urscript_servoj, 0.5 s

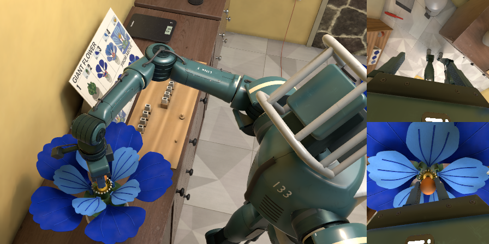R joints 101 32 -93 84 99 -94 40, 519 -157 280, 0 0 -100, 19 -98 0, 34. L joints 105 56 -91 113 -78 98 -122, 407 235 298, 0 0 -100, 0 -100 0, 110. Torso joints 438. Base. Camera 467 447 1242, -17 -61 -78, -98 21 5
servoj([1.7672, 0.5660, -1.6258, 1.4587, 1.7337, -1.6395, 0.7064]) # right
rq_move(175) # right
servoj([1.8334, 0.9822, -1.5802, 1.9778, -1.3539, 1.7030, -2.1318]) # left
rq_move(0) # left
set_torso([0.438])
set_base([0.000, 0.000, 0.0000])

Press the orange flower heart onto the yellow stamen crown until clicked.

servoj([1.7456, 0.5702, -1.6313, 1.4690, 1.7177, -1.6188, 0.7109]) # right
rq_move(255) # right
set_base([0.000, 0.000, 0.0001])
